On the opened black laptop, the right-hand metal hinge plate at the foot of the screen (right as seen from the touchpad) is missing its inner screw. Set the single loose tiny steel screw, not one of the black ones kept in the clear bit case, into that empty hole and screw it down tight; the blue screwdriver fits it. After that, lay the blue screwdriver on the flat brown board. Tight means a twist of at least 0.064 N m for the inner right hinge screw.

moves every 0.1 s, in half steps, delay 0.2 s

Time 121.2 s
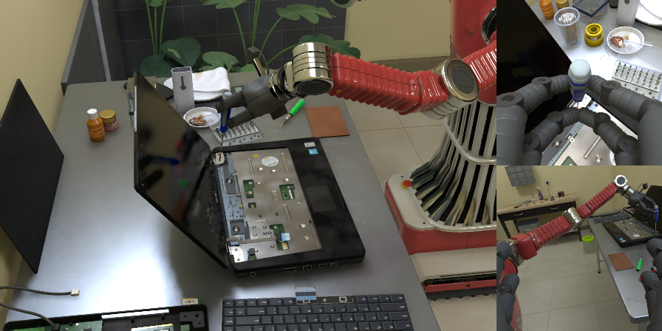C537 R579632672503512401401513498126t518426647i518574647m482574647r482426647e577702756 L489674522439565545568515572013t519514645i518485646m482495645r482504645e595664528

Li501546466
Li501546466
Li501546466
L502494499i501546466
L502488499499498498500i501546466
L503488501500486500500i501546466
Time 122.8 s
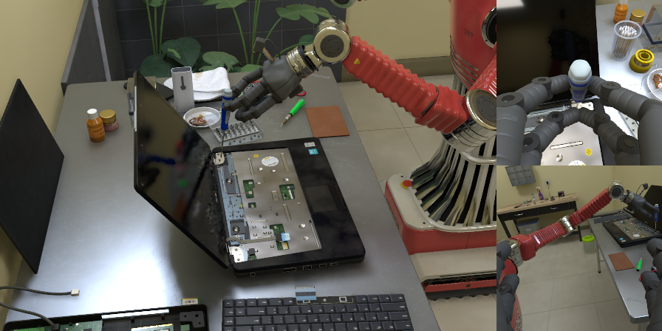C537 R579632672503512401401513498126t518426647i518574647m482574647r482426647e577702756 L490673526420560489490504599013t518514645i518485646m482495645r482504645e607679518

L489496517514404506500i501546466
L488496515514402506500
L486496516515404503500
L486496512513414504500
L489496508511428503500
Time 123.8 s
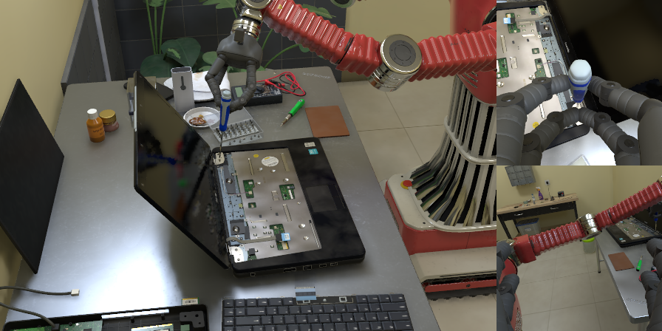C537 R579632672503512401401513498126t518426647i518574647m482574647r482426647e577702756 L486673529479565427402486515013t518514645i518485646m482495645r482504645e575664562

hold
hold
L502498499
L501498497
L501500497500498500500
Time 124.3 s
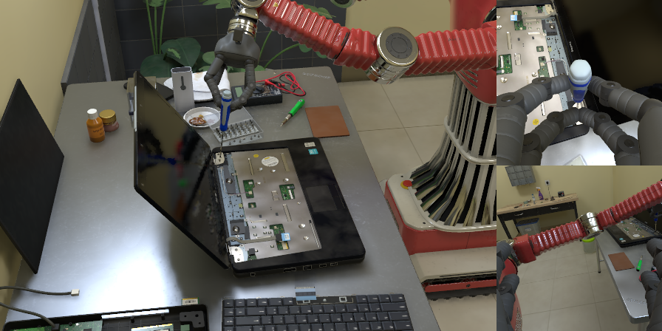C537 R579632672503512401401513498126t518426647i518574647m482574647r482426647e577702756 L486673529479565427402486515013t518514645i518485646m482495645r482504645e574664562

L500500500
L501500502
L501500502
hold
hold
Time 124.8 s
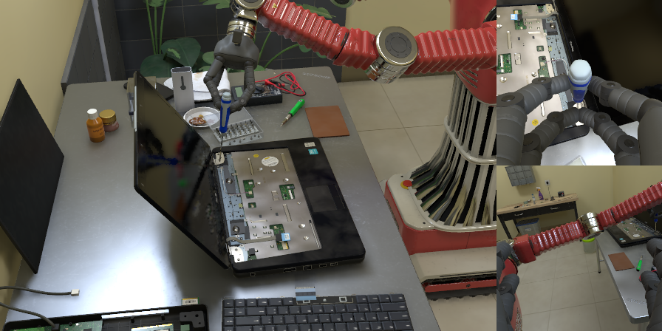C537 R579632672503512401401513498126t518426647i518574647m482574647r482426647e577702756 L486674529480565427402486514012t518514645i518485646m482495645r482504645e574664563

hold
L502498499
hold
L502500499
hold
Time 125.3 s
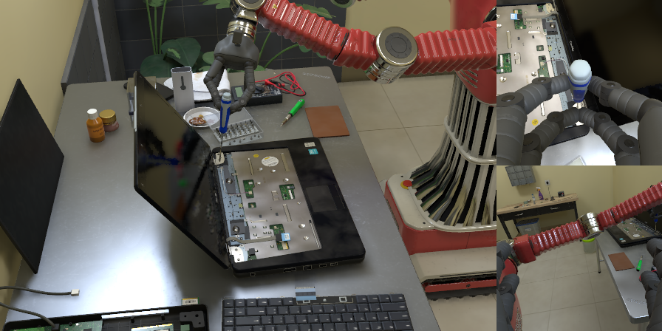C537 R579632672503512401401513498126t518426647i518574647m482574647r482426647e577702756 L486674529480565427402486514012t518514645i518485646m482495645r482504645e574664563

hold
L502500499499508498500
L504502498497516499500e511520460
L507502496497524499500
L510504497496530497500
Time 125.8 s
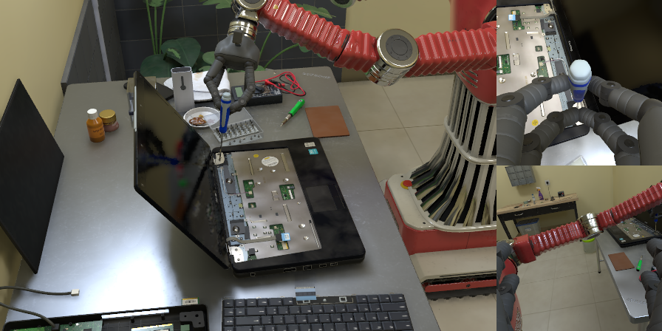C537 R579632672503512401401513498126t518426647i518574647m482574647r482426647e577702756 L486674529476564427403486520012t518514645i518485646m482495645r482504645e575666559

L510504497494540497500
L511502494494546497500
L511502492494550497500e547532421
L512502494492550497500e548526428
L511502494491552496500e551522433
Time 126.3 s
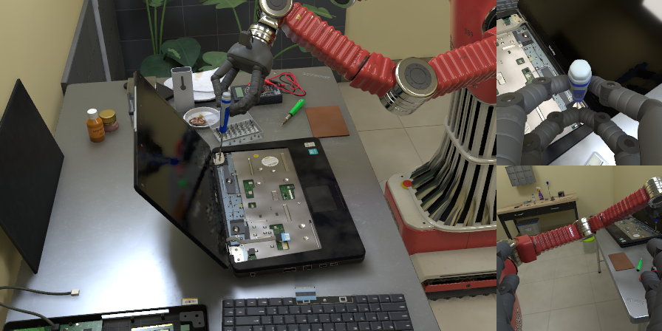C537 R579632672503512401401513498126t518426647i518574647m482574647r482426647e577702756 L488674528453561436415490552012t518514645i518485646m482495645r482504645e584675542

L510502493493552495500e550520440
L509502491494552497500e550516445
L508500489494550497500e550514449
L508502489494550497500e548510454
L506502490492552497500e544508459
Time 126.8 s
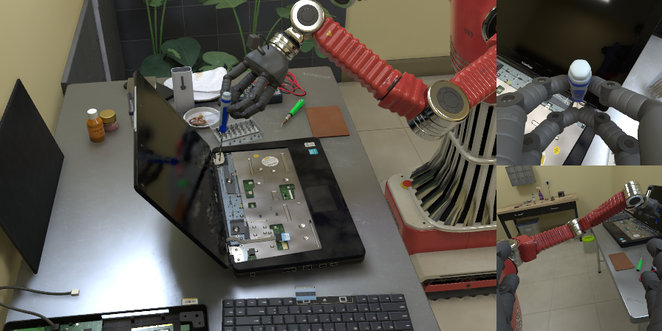C537 R579632672503512401401513498126t518426647i518574647m482574647r482426647e577702756 L489674527429559461450498587012t518514645i518485646m482495645r482504645e597679527

L505500488492552497500e542504464
L505500488494550497500
L503500489494550497500
L502500487491552496500
L500500487491552496500
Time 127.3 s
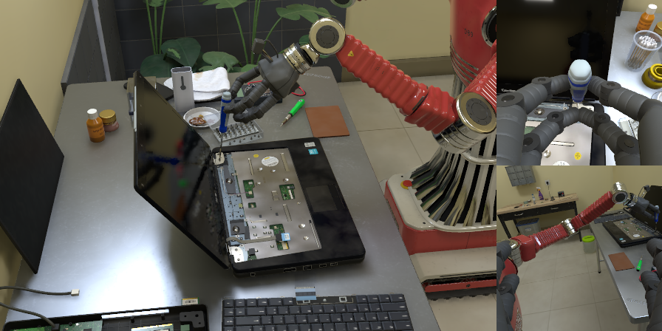C537 R579632672503512401401513498126t518426647i518574647m482574647r482426647e577702756 L490674526420559488489504599012t518514645i518485646m482495645r482504645e607680519

L501500488494552497500
L501500488494550497500
L499500489491550496500
L497500490491552496500
L496500488494550497500
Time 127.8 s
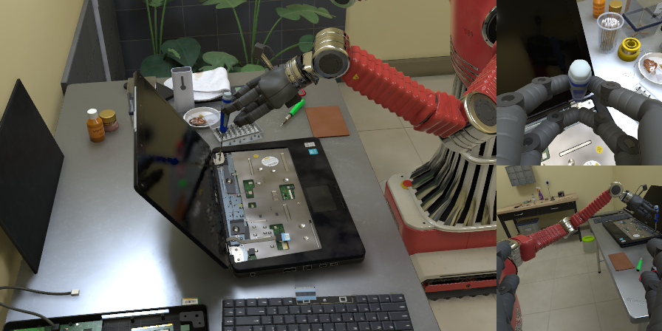C537 R579632672503512401401513498126t518426647i518574647m482574647r482426647e577702756 L490674524424562520534511593012t518514645i518485646m482495645r482504645e606678519

L497500490494544497500
L496500493494538497500
L497500495494528497500
L498500496495518498500
L500496500497510499500
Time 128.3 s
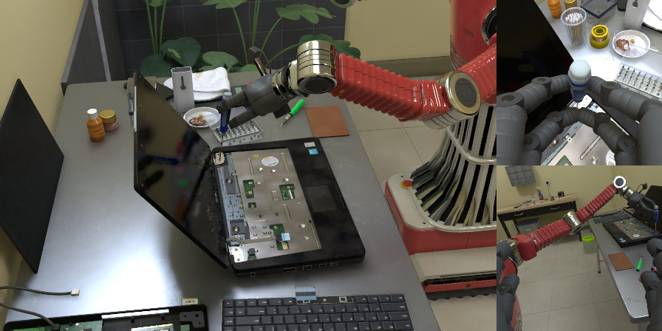C537 R579632672503512401401513498126t518426647i518574647m482574647r482426647e577702756 L489674522437565542565515575012t518514645i518485646m482495645r482504645e596668527

L503492501499502498500
L504490503502486499500
L506488503503472501500
L508494507505458502500e551548451
L508494511509452504500
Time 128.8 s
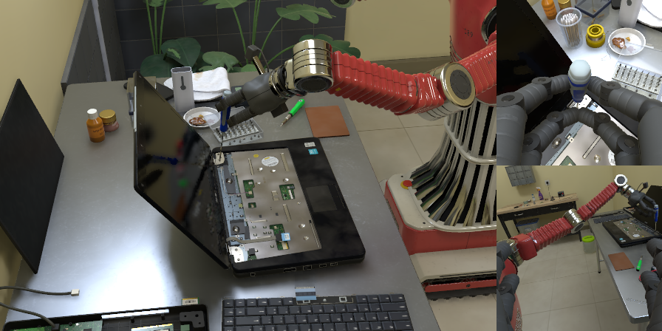C537 R579632672503512401401513498126t518426647i518574647m482574647r482426647e577702756 L490673522435565539561514578012t518514645i518485646m482495645r482504645e597670526

L507496514509444504500e541542467
L507496517512436505500e522550486
L503496519512432505500e498558510
L502496517512426505500e483548523
L499496516513422504500
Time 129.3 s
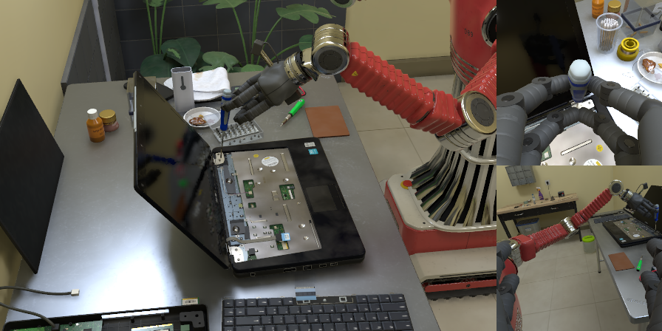C537 R579632672504512401401513498126t518426647i518574647m482574647r482426647e577702756 L490673525421561505513509599012t518514645i518485646m482495645r482504645e605682520

L498494517514416506500
L493496517514410506500
L489496517516402505500
L486496516516402505500t500468481i500547465e413464597
L487496514513406504500e420450605
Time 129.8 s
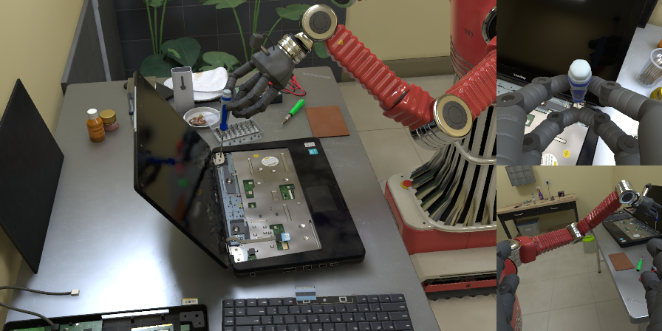C537 R579632672503512401401513498126t518426647i518574647m482574647r482426647e577702756 L489673528437560451435494575012t518514645i518485646m482495645r482504645e592684533

L487496509511420503500
L489496508508432503500
L493496504508446503500
L495498503507458501500
L498498501504474500500
